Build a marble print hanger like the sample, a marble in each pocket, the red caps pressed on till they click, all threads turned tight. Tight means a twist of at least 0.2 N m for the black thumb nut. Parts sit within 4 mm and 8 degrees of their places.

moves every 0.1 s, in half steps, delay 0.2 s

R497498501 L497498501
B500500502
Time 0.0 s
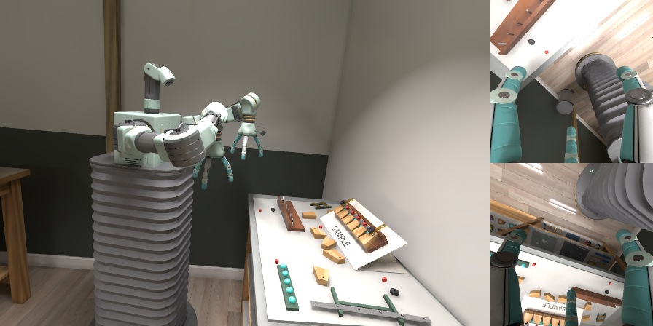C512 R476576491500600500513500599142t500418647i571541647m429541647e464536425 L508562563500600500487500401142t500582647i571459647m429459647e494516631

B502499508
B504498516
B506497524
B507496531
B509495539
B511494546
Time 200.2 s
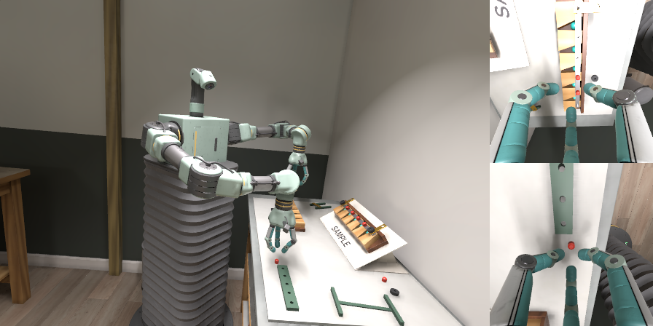C512 R543625465500600500412500548025t500479647i518510646m482510646e477561439 L574594575500600500412500452044t500530647i526485647m474485647e561536644

hold
R497502501
R498526496
R499554494
R496564495
R497556498t500505500i497498500m503498500
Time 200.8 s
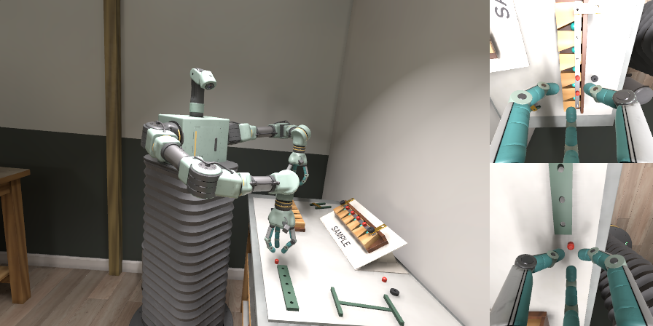C512 R542626465500600500412500548025t500479647i518510646m482510646e477562439 L574594575500600500412500452044t500530647i526485647m474485647e561536644

R497534498498500499500m504498500
R497514501t500506500i496498500
R497502501t500506500i496498500m504498500
Rt500505500i496498500m504498500
Rt500506500i496498500m504497500
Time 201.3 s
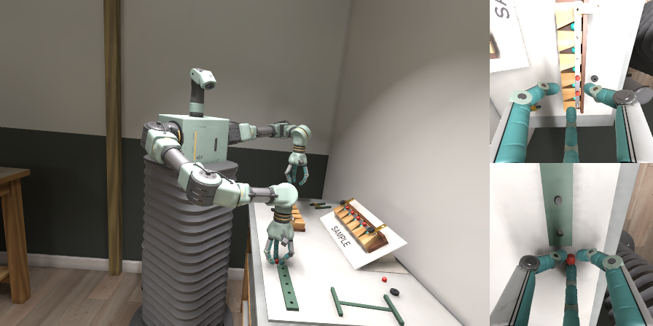C512 R543637464500600500413500548017t500484647i515509646m485508646e476568440 L574594575500600500412500452044t500530647i526485647m474485647e561536644

Rt500500499i496498500m500500499
Rt500503498i498499499m503498498
Rt500507496i494496496m508495495
Rt500507497m507495496
R497496501t500505498i496498498m506496498
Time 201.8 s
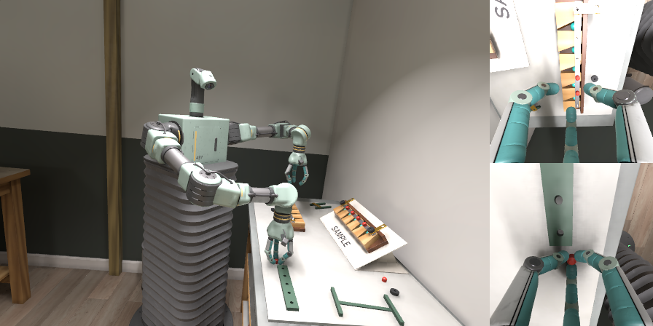C512 R543637464500600499412500548012t500487647i512507647m487508647e476568440 L574594575500600500412500452044t500530647i526485647m474485647e561536644

R497488501m505496498
R496476500
R486454496
R472436489
R442426475
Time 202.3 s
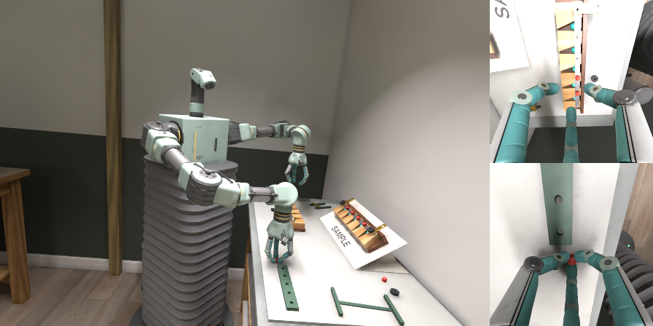C512 R542636464500600499412500548011t500488647i512507646m487508647e476567440 L574594575500600500412500452044t500530647i526485647m474485647e561536644

R417430466
R406438461
R411448464
R427460469t500505498i495497497m507495496e440482464
R443472478m506495497e452490474
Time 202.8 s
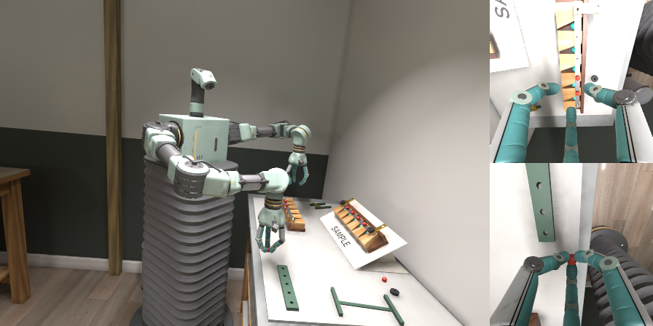C512 R531623459501600499412501548011t500488647i512507646m487508647e466559430 L574594575500600500412500452044t500530647i526485647m474485647e561536644

R464484486t500504498i496498498m505496497
R481492493
hold
hold
hold
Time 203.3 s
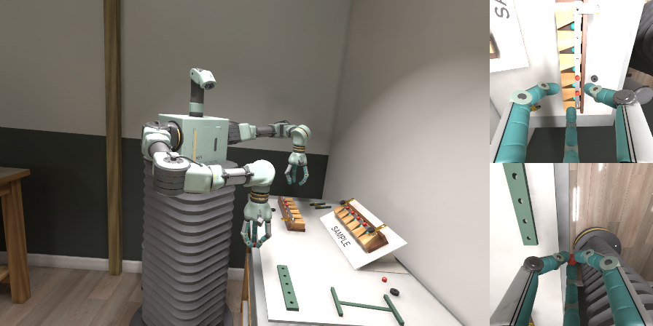C512 R520617454500600499412500548011t500488647i512507646m487508647e456556424 L574594575500600500412500452044t500530647i526485647m474485647e561536644

B500500501
B500498506
B500496514
B500494523
B500492530
B500490537
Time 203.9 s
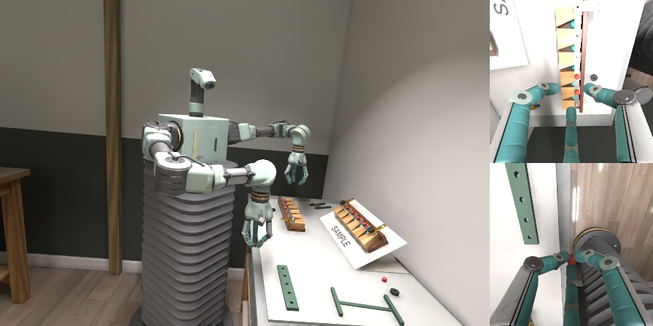C512 R522617456500600499411500546011t500488647i512507646m487508647e460556424 L573594577500600500413500450044t500530647i526485647m474485647e557536647

B500488544
B501486551
B501484557
B501483563
B501482568
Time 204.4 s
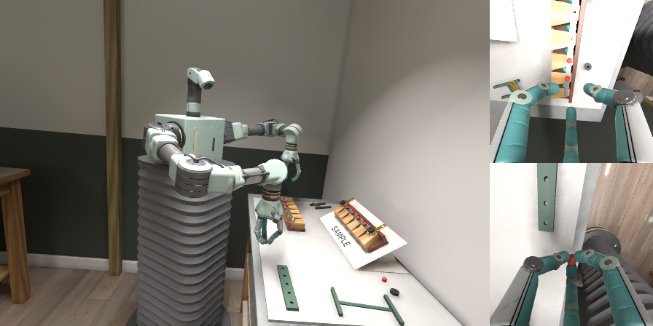C512 R532617463500600499406500534011t500488647i512507646m487508647e474556423 L565594590500600500421500439044t500530647i526485647m474485647e542536656

B501481573
B501479577
B501478580
B502478583
B502477585
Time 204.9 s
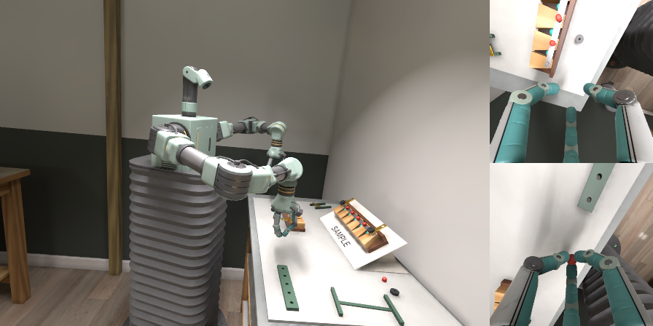C512 R549617482500600499400500506011t500488647i512507646m487508647e507556428 L545594613500600500441500419044t500530647i526485647m474485647e500536671

B502477586
B501476587
B501477587
B501477586
L497496498 B502477584
